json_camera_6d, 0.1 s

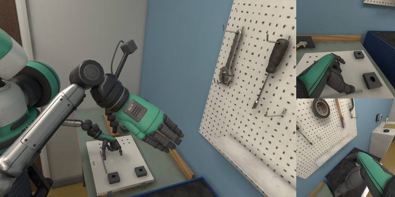R 30 64 511, 32 36 87, 75 46 -47, 96, tips 15 -12 123, 21 106 124, 4 106 125, -13 107 122, -28 104 102. L -195 317 1115, 23 96 -15, -85 12 -51, 55, tips 15 1 125, 15 -94 126, 6 -44 74, -10 -40 66, -21 -39 60. Base. Camera 852, 11 -89 -44
{"right": {"position": [0.030, 0.064, 0.511], "rotation": [0.577, -0.807, 0.124, 0.751, 0.465, -0.470], "gripper": 0.096, "thumb": [0.015, -0.012, 0.123], "index": [0.021, 0.106, 0.124], "middle": [0.004, 0.106, 0.125], "ring": [-0.013, 0.107, 0.122], "little": [-0.028, 0.104, 0.102]}, "left": {"position": [-0.195, 0.317, 1.115], "rotation": [0.469, -0.241, -0.850, -0.853, 0.125, -0.506], "gripper": 0.055, "thumb": [0.015, 0.001, 0.125], "index": [0.015, -0.094, 0.126], "middle": [0.006, -0.044, 0.074], "ring": [-0.010, -0.040, 0.066], "little": [-0.021, -0.039, 0.060]}, "base": [0.000, 0.000, 0.000]}

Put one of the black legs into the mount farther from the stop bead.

{"right": {"position": [0.031, 0.065, 0.511], "rotation": [0.578, -0.807, 0.125, 0.751, 0.465, -0.470], "gripper": 0.096, "thumb": [0.015, -0.012, 0.123], "index": [0.021, 0.106, 0.124], "middle": [0.004, 0.106, 0.125], "ring": [-0.013, 0.107, 0.122], "little": [-0.028, 0.104, 0.102]}, "left": {"position": [-0.198, 0.286, 1.158], "rotation": [0.556, -0.143, -0.819, -0.801, 0.171, -0.574], "gripper": 0.055, "thumb": [0.015, 0.001, 0.125], "index": [0.015, -0.095, 0.126], "middle": [0.006, -0.044, 0.074], "ring": [-0.010, -0.040, 0.065], "little": [-0.021, -0.040, 0.060]}, "base": [0.000, 0.000, 0.000]}
